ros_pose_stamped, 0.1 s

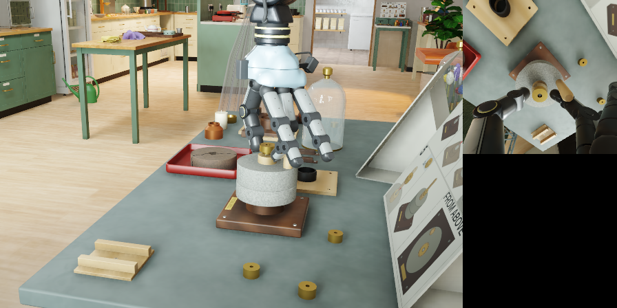R 688 16 939, -1 -1 -100, 47 -88 0, 38, tips 0 -32 176, 30 125 157, 0 30 178, -30 123 158. Camera 588 -850 1190, 4 95 -30, 100 -4 2
pose: {position: {x: 0.6884, y: 0.0160, z: 0.9392}, orientation: {x: 0.970, y: 0.244, z: -0.003, w: 0.002}}
gripper: {position: 0.0382}
thumb: {thumb_x: 0.0000, thumb_y: -0.0317, thumb_z: 0.1762}
index: {index_x: 0.0303, index_y: 0.1246, index_z: 0.1569}
middle: {middle_x: 0.0000, middle_y: 0.0298, middle_z: 0.1780}
ring: {ring_x: -0.0303, ring_y: 0.1234, ring_z: 0.1582}

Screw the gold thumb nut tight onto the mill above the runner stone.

pose: {position: {x: 0.6907, y: 0.0168, z: 0.9391}, orientation: {x: 0.880, y: 0.475, z: -0.004, w: -0.001}}
gripper: {position: 0.0380}
thumb: {thumb_x: 0.0000, thumb_y: -0.0316, thumb_z: 0.1762}
index: {index_x: 0.0303, index_y: 0.1254, index_z: 0.1565}
middle: {middle_x: 0.0000, middle_y: 0.0299, middle_z: 0.1779}
ring: {ring_x: -0.0303, ring_y: 0.1246, ring_z: 0.1571}
